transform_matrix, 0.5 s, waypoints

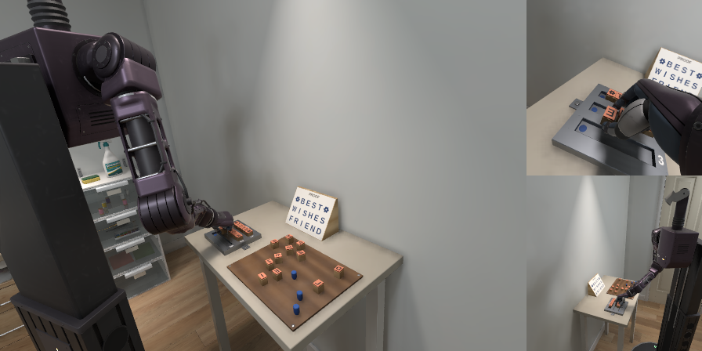R 341 -128 30, 32 29 -90, 84 -52 14, 9, tips 13 24 104, 13 53 106, 6 37 53, -9 36 47, -18 35 42. Base. Camera -355 -658 491, 85 42 -30, 41 -91 -11
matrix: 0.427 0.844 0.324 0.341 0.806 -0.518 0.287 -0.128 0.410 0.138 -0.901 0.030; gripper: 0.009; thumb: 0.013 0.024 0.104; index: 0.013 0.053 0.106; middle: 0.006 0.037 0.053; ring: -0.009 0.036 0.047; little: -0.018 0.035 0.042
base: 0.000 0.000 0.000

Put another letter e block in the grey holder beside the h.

matrix: 0.428 0.844 0.323 0.341 0.805 -0.519 0.288 -0.128 0.411 0.137 -0.901 0.026; gripper: 0.000; index: 0.013 0.052 0.105; ring: -0.008 0.036 0.047
